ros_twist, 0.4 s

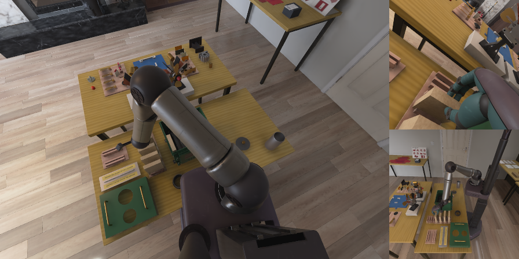R 428 379 136, 0 0 -100, 96 28 0, 14, tips 15 31 124, 24 60 125, 6 61 125, -10 40 63, -21 39 57. Base. Camera 6 147 981, 46 -7 -88, -14 -99 0

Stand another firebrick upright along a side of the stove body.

twist: {linear: {x: -0.001, y: 0.000, z: 0.090}, angular: {x: 0.00, y: 0.00, z: 0.00}}
gripper: {position: 0.000}
thumb: {thumb_x: 0.000, thumb_y: 0.000, thumb_z: 0.000}
index: {index_x: 0.000, index_y: -0.003, index_z: -0.001}
middle: {middle_x: 0.000, middle_y: -0.005, middle_z: 0.001}
ring: {ring_x: 0.000, ring_y: 0.000, ring_z: -0.009}
little: {little_x: 0.000, little_y: 0.000, little_z: -0.004}
cmd_vel: {linear: {x: 0.000, y: 0.000}, angular: {z: 0.000}}
